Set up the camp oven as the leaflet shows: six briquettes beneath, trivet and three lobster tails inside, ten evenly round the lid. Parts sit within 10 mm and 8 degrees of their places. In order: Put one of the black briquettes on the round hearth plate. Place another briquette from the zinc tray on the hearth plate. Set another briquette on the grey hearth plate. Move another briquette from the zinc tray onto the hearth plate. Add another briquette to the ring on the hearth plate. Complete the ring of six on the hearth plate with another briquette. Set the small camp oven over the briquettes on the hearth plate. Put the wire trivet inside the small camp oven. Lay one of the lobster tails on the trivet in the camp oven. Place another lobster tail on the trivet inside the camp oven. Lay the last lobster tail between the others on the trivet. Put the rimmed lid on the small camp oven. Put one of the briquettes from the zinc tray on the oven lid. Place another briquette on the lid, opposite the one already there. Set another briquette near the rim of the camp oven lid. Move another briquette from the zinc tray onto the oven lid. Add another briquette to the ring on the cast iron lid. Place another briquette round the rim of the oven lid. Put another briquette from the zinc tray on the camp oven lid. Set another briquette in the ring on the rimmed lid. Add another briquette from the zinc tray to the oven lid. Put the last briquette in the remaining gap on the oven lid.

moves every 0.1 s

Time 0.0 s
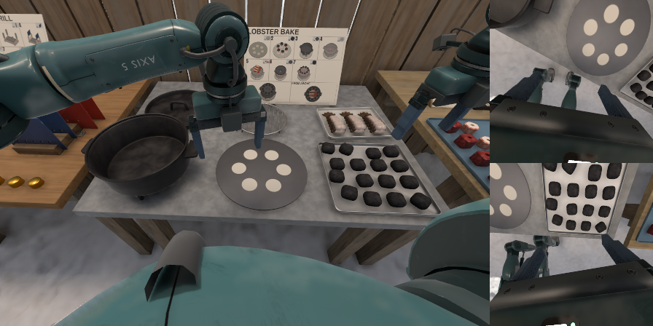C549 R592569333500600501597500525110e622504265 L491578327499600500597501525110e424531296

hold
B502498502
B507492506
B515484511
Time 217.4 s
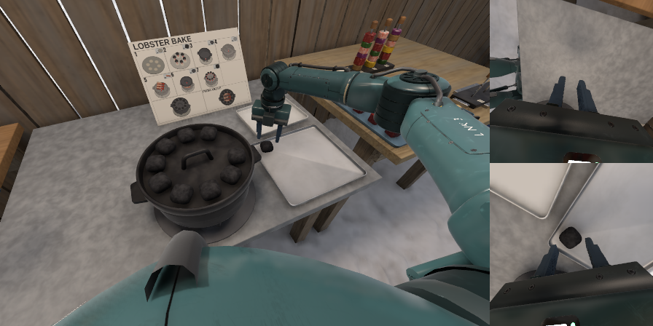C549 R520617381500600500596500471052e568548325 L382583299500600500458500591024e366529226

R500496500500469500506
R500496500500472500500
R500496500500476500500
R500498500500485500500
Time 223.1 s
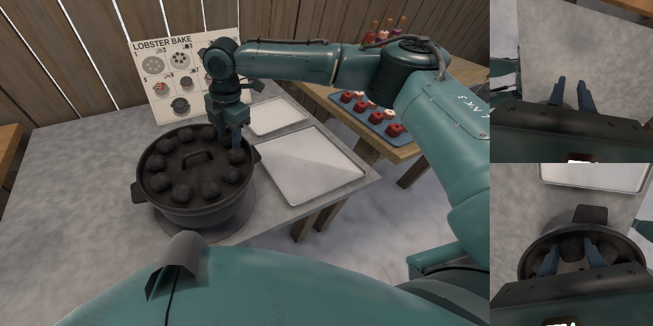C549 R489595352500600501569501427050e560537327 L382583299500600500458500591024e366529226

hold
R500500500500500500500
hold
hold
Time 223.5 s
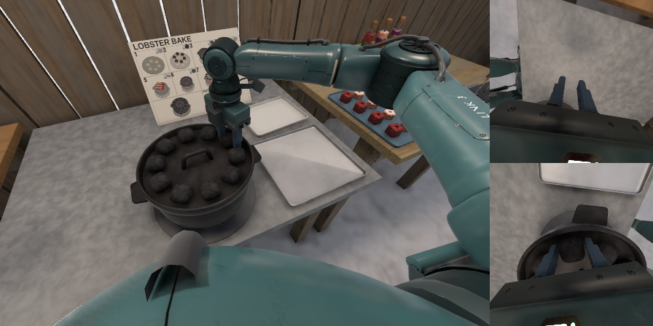C549 R489595352500600501569501427051e560537327 L382583299500600500458500591024e366529226

R500491500
R501481500
R504469499500500500503e504483499
R510463497500500500506e509479498
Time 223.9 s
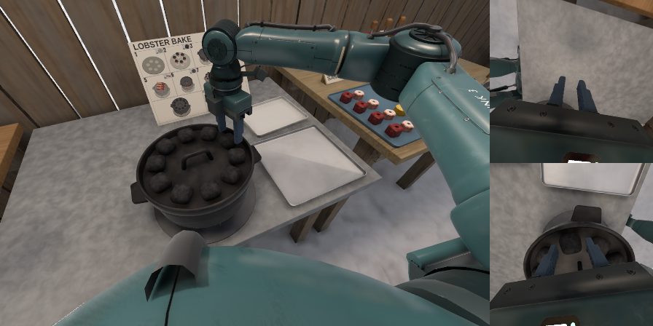C549 R491586351500600501569501427057e561534327 L382583299500600500458500591024e366529226

R521462493e520480496
R532467489500500500503
R540475487
R544484486499500500504
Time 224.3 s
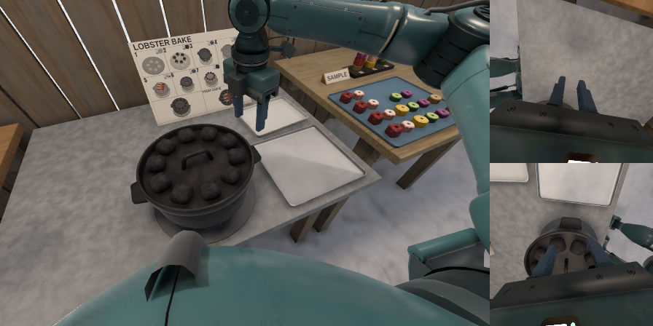C549 R505573346499600501569501427063e574527324 L382583299500600500458500591024e366529226

R547490485
R548495485499500499503
R548498484
R548499484500500500503
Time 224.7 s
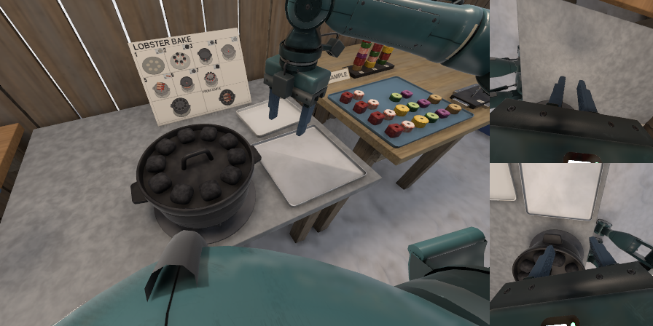C549 R523571341500600501569501427067e593528316 L382583299500600500458500591024e366529226

R548500484e541502471
R548501485
R544502486
R539503487
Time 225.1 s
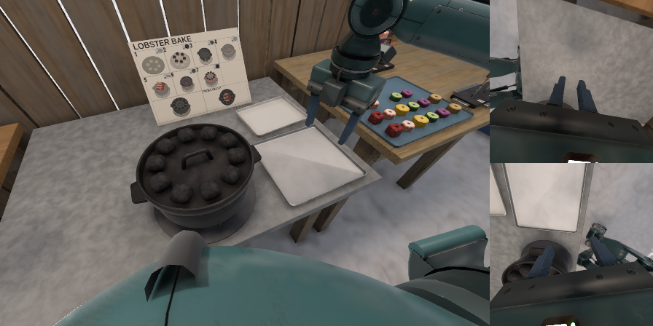C549 R545571333499600501569501427070e610530303 L382583299500600500458500591024e366529226

R529505490
R518506494
R509505497
hold
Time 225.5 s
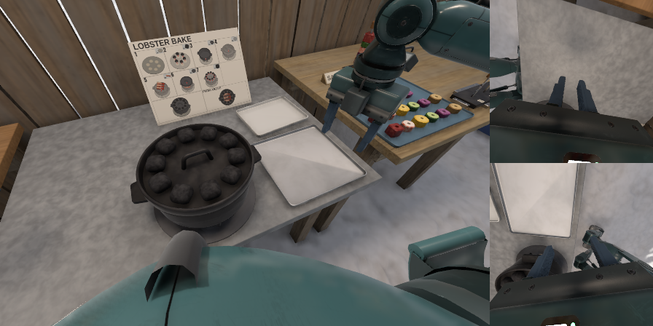C549 R551573331499600501569501427070e616532295 L382583299500600500458500591024e366529226

hold
hold
hold
hold
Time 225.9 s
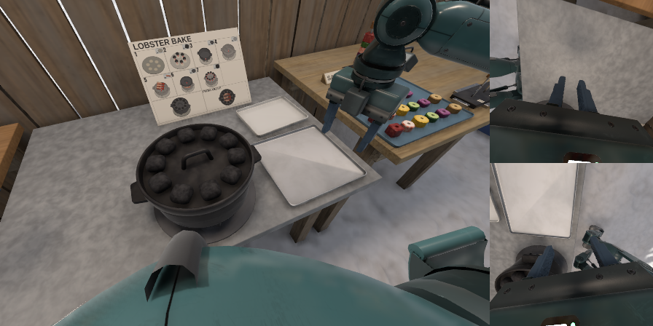C549 R551573331500600501569501427070e616532295 L382583299500600500458500591024e366529226

hold
hold
hold
hold
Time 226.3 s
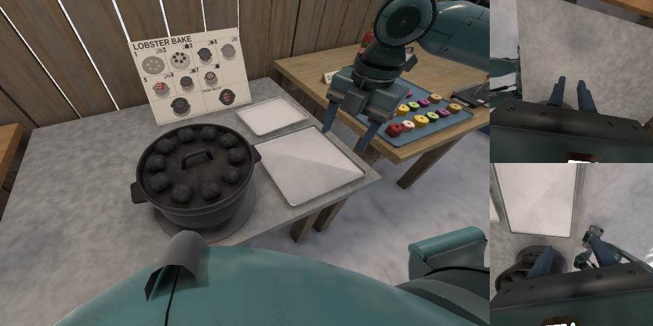C549 R551573331500600501569501427070e616532295 L382583299500600500458500591024e366529226

done
